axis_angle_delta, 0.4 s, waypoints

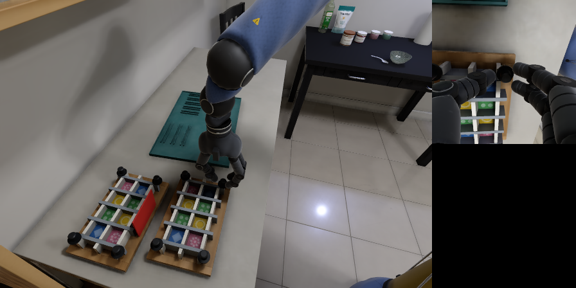R 246 -864 79, -2 9 -100, -40 91 9, 24, tips 0 -24 177, 15 22 178, -15 23 178. Base. Camera 598 -643 623, -58 -41 -70, -60 80 3

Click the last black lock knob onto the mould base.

position: 1.5 3.6 3.7; rotation: -0.97 -0.23 -0.02 1.6; gripper: 5.6; thumb: 0.0 -1.8 0.0; index: 0.0 1.8 0.0; middle: 0.0 1.8 0.0
base: 0.0 0.0 0.0
